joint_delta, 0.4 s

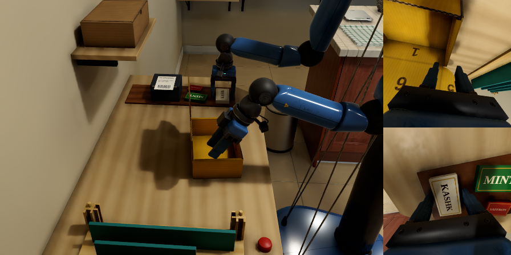R joints 20 6 93 0 -99 83, 451 -350 25, 0 0 -100, 97 -22 0, 72. L joints -12 7 102 -3 -75 5, 589 121 119, 56 -6 -83, 11 99 0, 40. Torso joints 831. Base. Camera 771 907 755, -12 -81 -57, -99 15 0

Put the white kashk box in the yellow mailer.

R500501498500501500494 B500500500
